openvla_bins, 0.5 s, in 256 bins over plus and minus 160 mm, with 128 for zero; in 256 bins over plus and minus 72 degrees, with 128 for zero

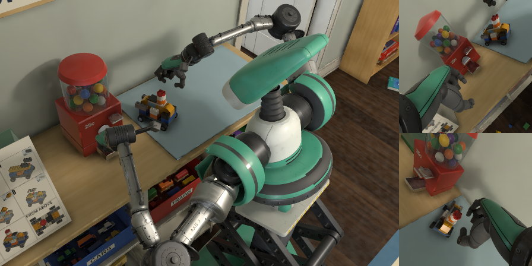R -103 -170 1477, -7 69 72, -91 -34 24, 19, tips 17 24 107, 17 71 108, 7 44 73, -10 41 66, -21 40 59. L -243 66 1250, -6 69 72, 45 67 -60, 29, tips 15 -17 124, 15 -77 125, 6 -44 74, -10 -41 66, -22 -39 60. Base. Camera 1140, 6 -69 -72

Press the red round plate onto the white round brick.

192 124 121 128 128 128 105 127 122 134 127 133 134 128 128 128 128 127 129 128 127 128 128 128 128 128 128 128 78 128 128 128 128 128 128 128 128 128 128 128 128 128 128 128 128 128 128
